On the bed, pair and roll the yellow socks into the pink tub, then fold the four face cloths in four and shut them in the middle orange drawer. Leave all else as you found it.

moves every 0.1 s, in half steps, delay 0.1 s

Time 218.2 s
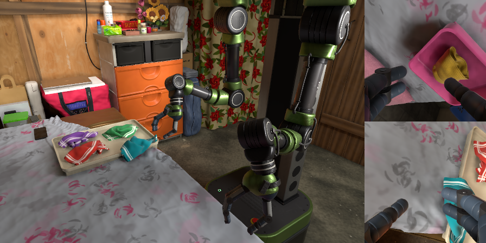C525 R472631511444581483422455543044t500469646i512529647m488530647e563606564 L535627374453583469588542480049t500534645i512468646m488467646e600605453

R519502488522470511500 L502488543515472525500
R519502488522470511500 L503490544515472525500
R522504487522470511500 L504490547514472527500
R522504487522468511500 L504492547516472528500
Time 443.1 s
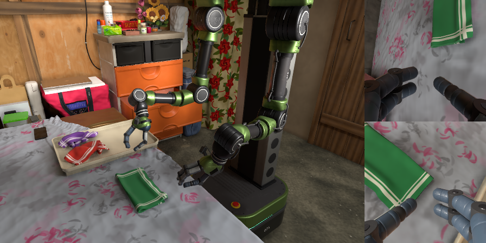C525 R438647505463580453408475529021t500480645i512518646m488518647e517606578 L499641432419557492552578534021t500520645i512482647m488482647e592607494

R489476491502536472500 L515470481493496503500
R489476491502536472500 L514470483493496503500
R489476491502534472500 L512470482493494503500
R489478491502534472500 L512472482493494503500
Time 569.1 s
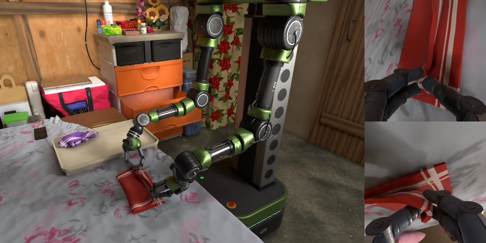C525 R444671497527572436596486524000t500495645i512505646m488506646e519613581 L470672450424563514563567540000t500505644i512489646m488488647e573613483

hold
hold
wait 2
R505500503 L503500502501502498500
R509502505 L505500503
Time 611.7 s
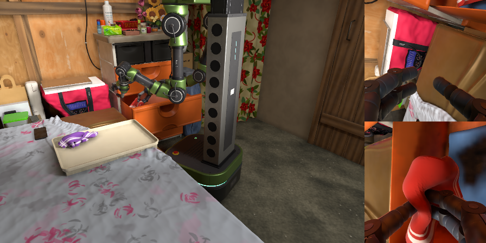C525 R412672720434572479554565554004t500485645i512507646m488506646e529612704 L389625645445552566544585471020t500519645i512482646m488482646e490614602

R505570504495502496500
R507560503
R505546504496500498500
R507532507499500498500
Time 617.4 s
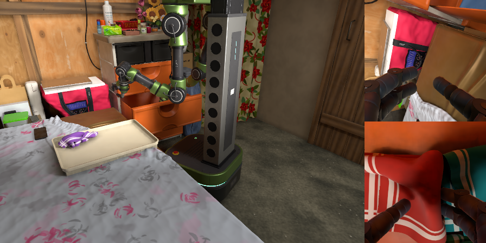C525 R454709762488598517584501554049t500466646i512532647m488531647e530611711 L389625645445552566544585471020t500519645i512482646m488482646e490614602

R503488500
R503488500498500501500
R501488502
R500488500498500501500
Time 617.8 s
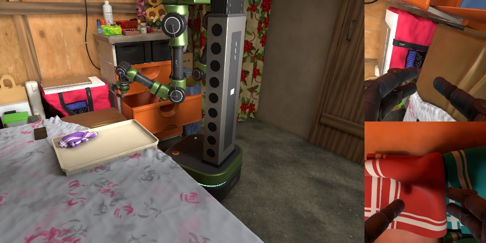C525 R454707762487598516584502554053t500464645i512534646m488534647e531611711 L389625645445552566544585471020t500519645i512482646m488482646e490614602

R500486500500500503500
R500486500
R502486499500500503500
R501484492498498504500
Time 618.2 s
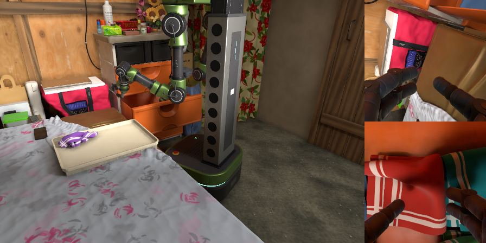C525 R454705762486598516584503554053t500464645i512534647m488534647e532611710 L389625645445552566544585471020t500519645i512482646m488482646e490614602

R501480484496498505500
R500472476495498506500
R497462468496498508500
R498454462494498509500
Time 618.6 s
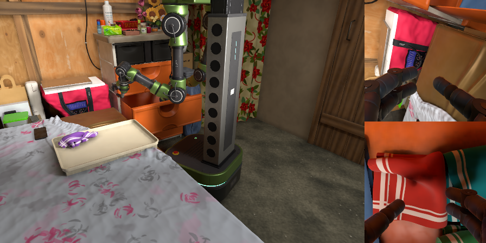C525 R454702759483598514583507555053t500464645i512534647m488534647e535612707 L389625645445552566544585471020t500519645i512482646m488482646e490614602

R497448458494498512500
R497444461495498511500
R495440462498498511500
R496438463502498510500
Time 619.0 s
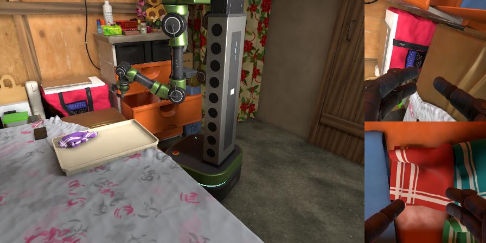C525 R453694753478597511582513555053t500464645i512534647m488534647e541614701 L389625645445551566544585471020t500519645i512482646m488482646e490614602

R496438463504498509500
R496436466506498508500
R495436469506500508500
R496438473506500505500
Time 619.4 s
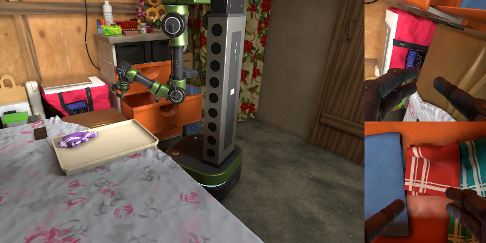C525 R452684747473595513581516556053t500464645i512534647m488534647e547614696 L389625645445551566544585471020t500519645i512482646m488482646e490614602

R497442475505500507500
R497450482503498505500
R498460487503498505500
R499474491
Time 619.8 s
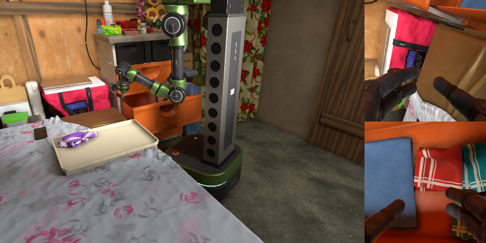C525 R452675744470594515580517557053t500464645i512534647m488534647e551614693 L389625645445551566544585471020t500519645i512482646m488482646e490614602

R499486496
hold
hold
hold
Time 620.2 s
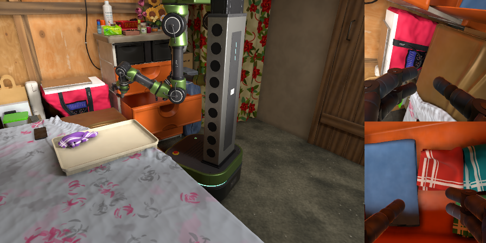C525 R451672743469594516580517558053t500464645i512534647m488534647e551614692 L389625645445552566544585471020t500519645i512482646m488482646e490614602

R504492499t500505500i500495500m500495500 L498500494502494499500t500509500i500492500m500491500
R507486500502502499500 L494500487504486495500
R513474501503502500500t500505500i500495500m500495500 L491502480507476493500
R516466501504502499500t500503499m500497499 L486504473508468490500
R520458503t500510498i500493499m500492499 L483506468509462489500
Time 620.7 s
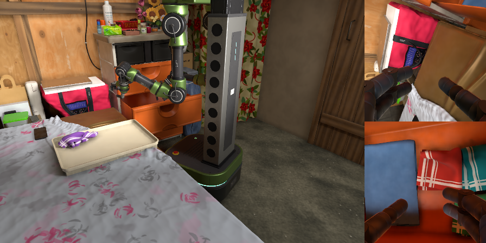C525 R452670743469594517580516557043t500469646i512530647m488530647e553614691 L388625643441552562549584477036t500527645i512474647m488474646e491614602

R521454502504500499500t500503500i500498500m500497500 L480506465510458486500
R521454502504502499500t500507499i500494499m500494499 L481506462511454485500
R523452501506502498500t500496501i500502500m500502500 L480506461511454485500
R523452501 L480508461511454485500
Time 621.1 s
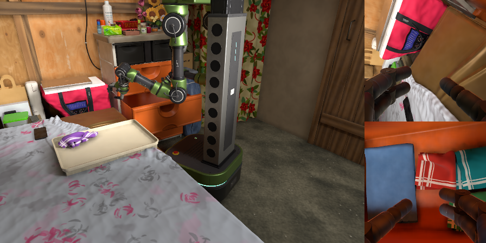C525 R456663744469593519581515557032t500475645i512525646m488525646e555614689 L384626637432553550559581494037t500528645i512474647m488473646e491614602

R523450501504502499500 L480508461511454485500
R524450503504502499500 L480508461511454485500
R525450504506502498500 L480508461511454485500
R527448503 L480510461514454485500
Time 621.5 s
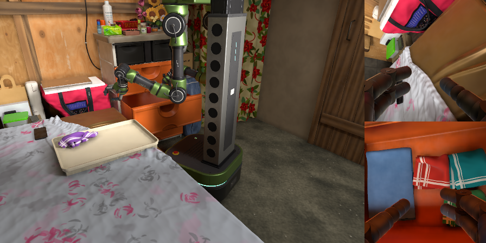C525 R459655744470593522582513557039t500471645i512528646m488527646e557614687 L380628630426557535564575515037t500528645i512474647m488473646e491614602

R527448503506500498500 L481510459514456485500
R521452502507498500500 L482510461512456486500
R516456498512494499500 L484508463511458485500
R508464497518484502500 L485508469510464486500
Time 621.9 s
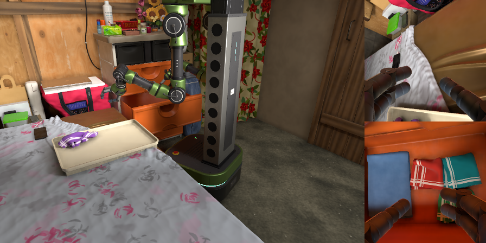C525 R463647745470592526581510557039t500471645i512528646m488527646e559614686 L377630623423561521564568537037t500528645i512474647m488473646e489614602

R501470494526474502500 L488508472509468489500
R497476492531468503500 L490506475508472490500
R493478490534466503500 L491506477509474491500
R492480489534464503500 L491504477509474491500
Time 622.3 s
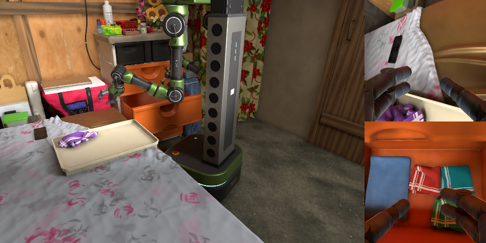C525 R463642744465588534573502569039t500471645i512528646m488527646e561613684 L375631619425565510560561551037t500528645i512474647m488473646e487614602

R489482488534464503500 L492506479508474490500
R489482488534464503500 L491506480508474490500
R489482488536464502500 L491506480508474490500
R492482489534464503500 L489506478509474491500
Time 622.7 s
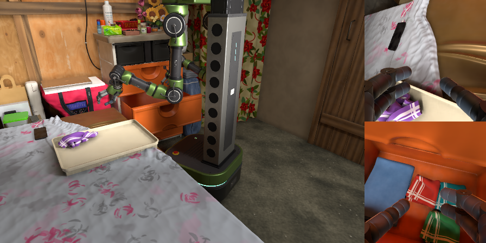C525 R461639743456579542558489581039t500471645i512528646m488527646e564613683 L374633615428569502555555562037t500528645i512474647m488473646e485614602

R494480487534464503500 L490504475510472490500
R494482487534464503500 L492506474509472489500
R492482489534464503500 L492508474509472489500
R492482489534464503500 L492508474509472489500
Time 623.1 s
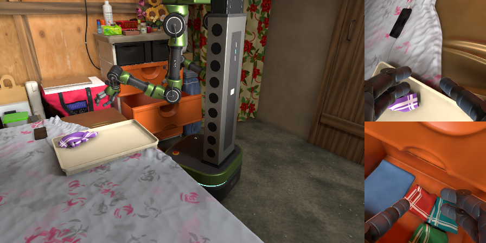C525 R460636741446570547541473587039t500471645i512528646m488527646e566612682 L372634611432573495548549573037t500528645i512474647m488473646e482614602

R494482487534464503500 L490508475509472489500
R494482487534464503500 L492508474509472489500
R494484487531466503500 L492508474509472489500
R496488491523474501500
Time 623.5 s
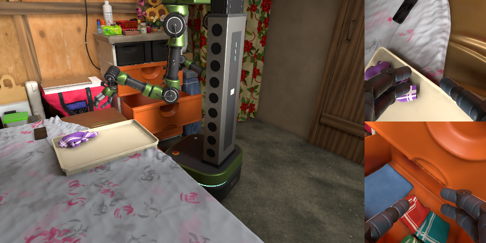C525 R458633739435560547524457587039t500471645i512528646m488527646e568612681 L370636607438578489538542582037t500528645i512474647m488473646e479614602

L498502490504488495500
hold
hold
L502498499
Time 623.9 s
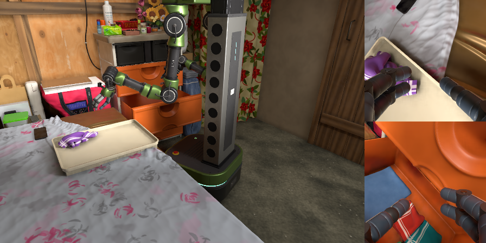C525 R457632738431556546516451585039t500471645i512528646m488527646e569612681 L370636605442580487534539586037t500528645i512474647m488473646e478614602

hold
R499496498506494501500 L499500496502496499500
R497492495516484501500 L495502486504486495500
R494486492524474503500 L492506479506478491500
R494484487531466503500 L492508474509472489500
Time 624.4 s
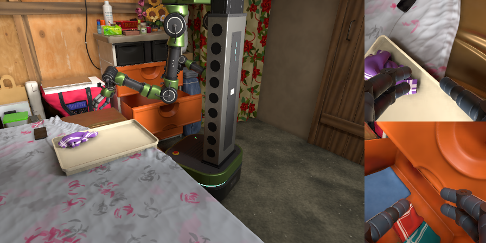C525 R457631738428554545512447584039t500471645i512528646m488527646e569612681 L369637604443581485531537588037t500528645i512474647m488473646e476614602

R492484486533464501500 L490508472511470488500
R492484486533462501500 L490510472511470488500
R492484486533462501500 L492510474510470486500
R492486486531462503500 L492512474511470485500
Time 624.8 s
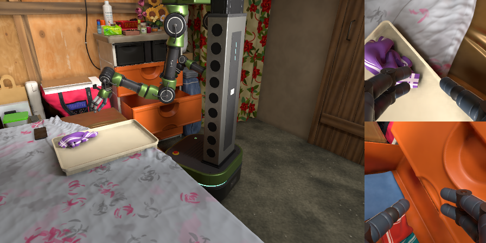C525 R455629735419545538497433574039t500471645i512528646m488527646e569611680 L368639599452586482518530594037t500528645i512474647m488473646e472613601

R494486485531462503500 L492510474511468485500
R494486485531464503500 L493512473511468485500
R494486485533464501500 L492512474511468485500
R495488482533462501500 L492512474512470482500
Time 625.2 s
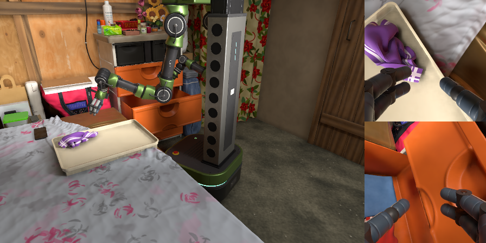C525 R454626733412538528484421559039t500471645i512528646m488527646e569611680 L367641595463591480504523597037t500528645i512474647m488473646e468612600

R495488482533462501500 L492512474512468482500
R495490482531462503500 L492514474512468482500
R495490482531462503500 L493514476512468482500
R496490481531462503500 L494516475511470480500
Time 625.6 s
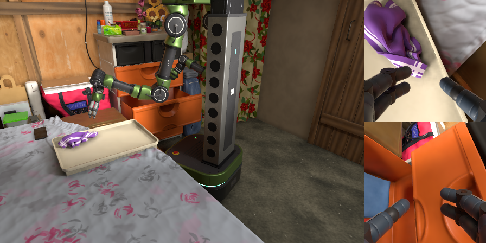C525 R452624729407533515475411539039t500471645i512528646m488527646e568612680 L365644591476595481488517598037t500528645i512474647m488473646e462611598

R496488481531460503500 L494516475512470479500
R495488479531460503500 L494516475512470479500
R495490479530462501500 L494516477512470479500
R498492480528464502500 L494516477511470480500
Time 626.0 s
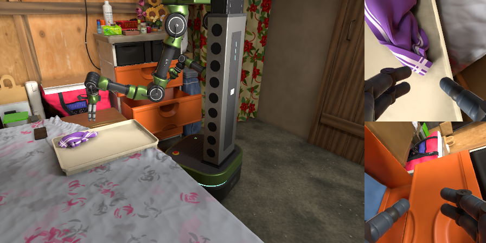C525 R451623726405530499470406517039t500471645i512528646m488527646e567612681 L365647587491598485474512596037t500528645i512474647m488473646e456609596

R499492481526468502500 L495514479510474483500
R498494484520474501500 L497512485507478485500
R499494488514482500500 L499506488505486489500
hold
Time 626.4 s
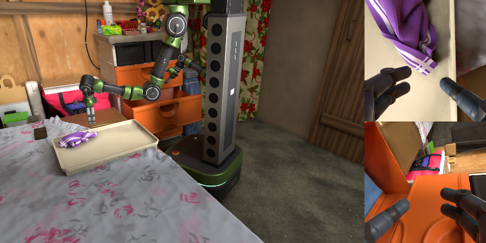C525 R451622722406531487469405498039t500471645i512528646m488527646e566612682 L364649584502599489461511592037t500528645i512474647m488473646e452607594

hold
R502500499501498502500
hold
R503500500
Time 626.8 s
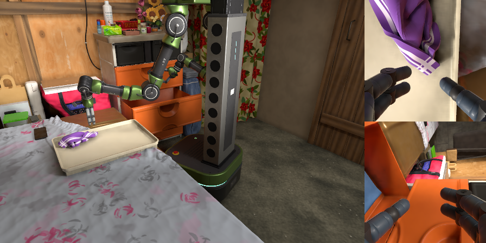C525 R451621722406531485469405495039t500471645i512528646m488527646e566612682 L364650583504599490460511591037t500528645i512474647m488473646e451607593

hold
Lt500497500i500502500m500503500
L501498502497504500500t500495499i500503499
L502500503493510500500t500498500i500502500
L503500505488518501500t500495498i500505499m500504499
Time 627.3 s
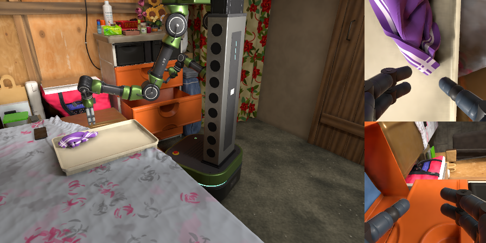C525 R451621722406531485470405495039t500471645i512528646m488527646e566612682 L364650583504599489461511591032t500525645i512476646m488475646e451607594

L505502507486524500500t500501500i500500501m500501500
L504506509482530498500
L504508509479534498500m500499501
L504512509477536499500t500501501
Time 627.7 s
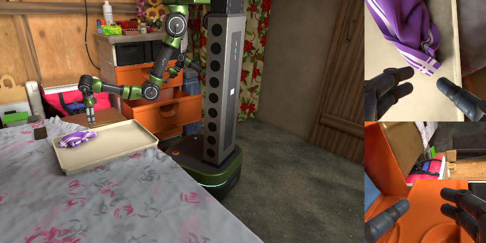C525 R451621722406531485470405495039t500471645i512528646m488527646e566612682 L364651584503598481473519594031t500525645i512476647m488477646e451607595

L506514508477536499500
L506518508477536499500
L505520507477536499500
L505522507477536499500
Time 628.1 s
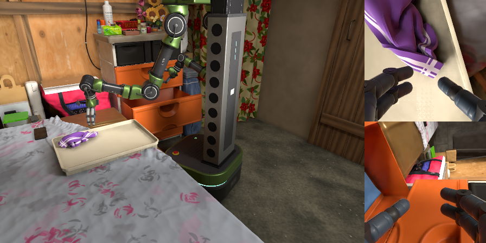C525 R451621722406531485470405495039t500471645i512528646m488527646e566612682 L365653585498595468493532595032t500525646i512476647m488476647e452607598

L506522505477536499500
L505524504477534499500
L505526504479534498500
L502528503482528498500
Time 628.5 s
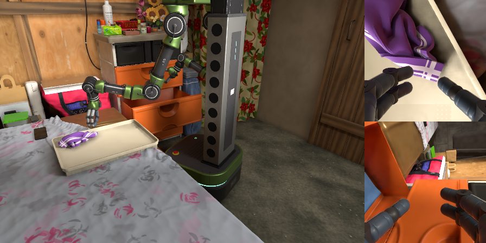C525 R451621722406531485470405495039t500471645i512528646m488527646e566612682 L365657586492590457511544589032t500525646i512476647m488476647e454608600

L501532502487524499500
L501534502491514501500
L503534500
L503528500
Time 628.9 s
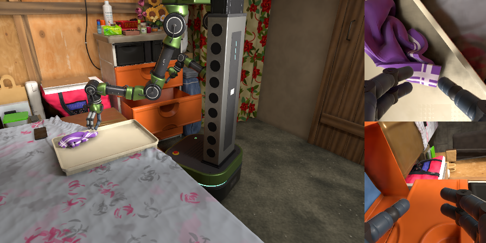C525 R451621722406531485470405495039t500471645i512528646m488527646e566612682 L365662586487587452522550584032t500525646i512476647m488476647e455609601

L502522499
L500514500
hold
hold
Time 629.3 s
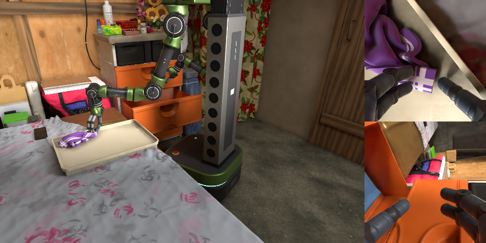C525 R451621722406531485470405495039t500471645i512528646m488527646e566612682 L365666586486586451523550583032t500525646i512476647m488476647e455609601

hold
hold
L500498497502502499500
L501500494500502497500
L500500490
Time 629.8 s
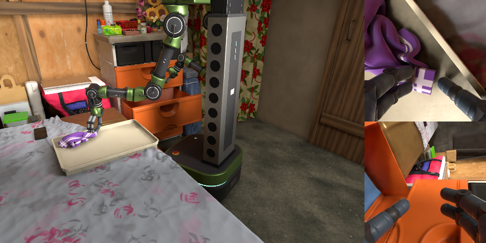C525 R451621722406531485470405495039t500471645i512528646m488527646e566612682 L365666585486587452523550583032t500525646i512476647m488476647e455609601

L499500488
L498498490
hold
hold
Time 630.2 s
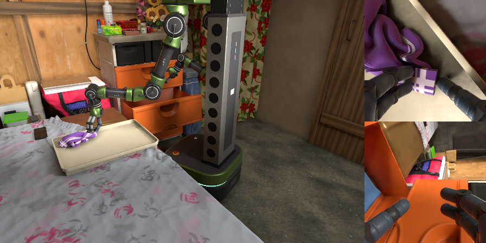C525 R451621722406531485470405495039t500471645i512528646m488527646e566612682 L365667584487587452524550583032t500525646i512476647m488476647e454608601

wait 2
L502500499t500495500i500506500m500506500
hold
L502502499501500502500t500495500
Lt500495500i500506500m500506500
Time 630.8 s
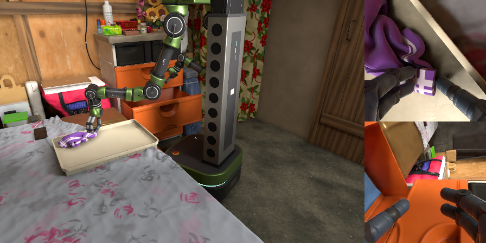C525 R451621722406531485470405495039t500471645i512528646m488527646e566612682 L364667584487587452524550583024t500521646i512480647m488481647e454608601

L502500499t500495500i500506500m500506500
L500500497t500495500i500506500m500506500
Lt500495500i500506500m500506500
Lt500495500i500506500m500506500
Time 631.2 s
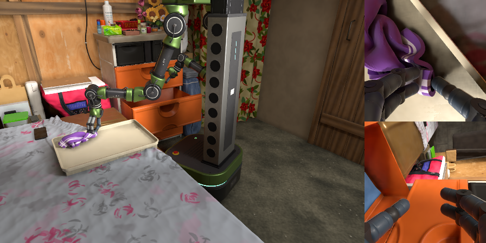C525 R451621722406531485470405495039t500471645i512528646m488527646e566612682 L364667583486587452524550584012t500516646i512487647m488487647e454608600

L502500499t500495500i500506500m500506500
L502502499t500495500i500506500m500506500
Lt500495500i500507500m500506500
Lt500494499i500507499m500507499
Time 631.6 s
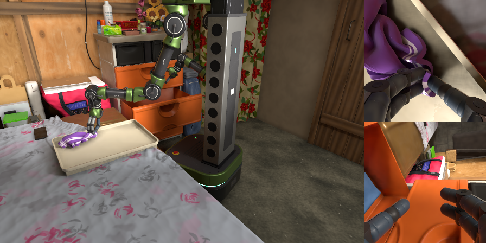C525 R451621722406531485470405495039t500471645i512528646m488527646e566612682 L364668583486587452524550584001t500511646i512493647m488492647e454608600

L502500499t500493499i500507499m500508499
Lt500493497i500507497m500507497
Lt500482491i500515493m500515493
Lt500472483i500523487m500523487
Lt500469481i500525486m500526486
L500500500m500525486
Lt500471482
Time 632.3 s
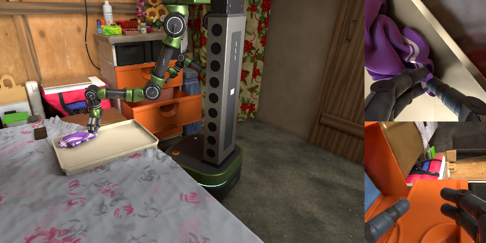C525 R451621722406531485470405495039t500471645i512528646m488527646e566612682 L364668583486587452524550583000t500508646i512497647m488495647e454608600

hold
hold
L500486497499502506500
L501474494498504511500
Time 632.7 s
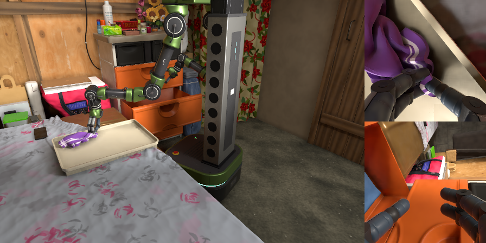C525 R451621722406531485470405495039t500471645i512528646m488527646e566612682 L364668583486587452524550583000t500507645i512497647m488496647e454608600

L500456490498508518500
L499442488497512524500
L495430486497514527500t500473483
L495424486495516528500
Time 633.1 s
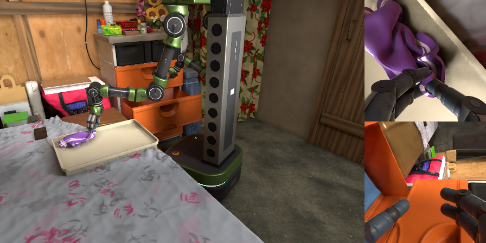C525 R451621722406531485470405495039t500471645i512528646m488527646e566612682 L364660581473584452522554581000t500507645i512498647m488496647e460610600

L494420487494516529500
L494418487494516529500
L492418489492516527500
L492418489491518526500
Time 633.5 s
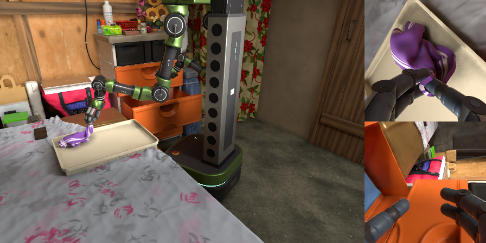C525 R451621722406531485470405495039t500471645i512528646m488527646e566612682 L362647579456577453521560578000t500507645i512498647m488496647e466612600

L492420489490518524500
L492418489490516524500
L495418489490516524500
L497418492490516524500
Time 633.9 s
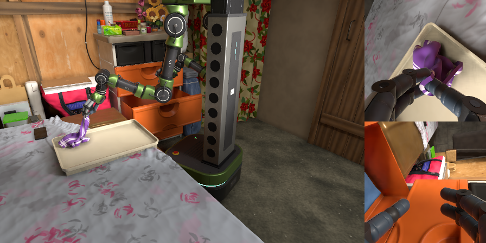C525 R451621722406531485470405495039t500471645i512528646m488527646e566612682 L360633577442567454519566572000t500507645i512498646m488496647e470613600

L499418496487518524500
L500416497487518524500
L500418500486518522500
L500418503488516521500
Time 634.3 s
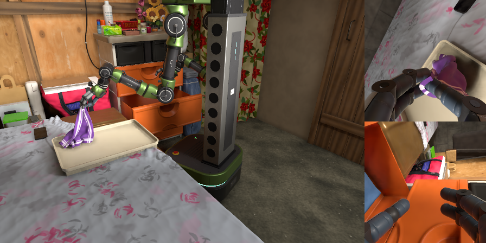C525 R451621722406531485470405495039t500471645i512528646m488527646e566612682 L359620577430556456518573566000t500507645i512498646m488496647e472613600

L497418507488516521500
L497418510486518522500
L495420513485518520500
L494420516485520520500
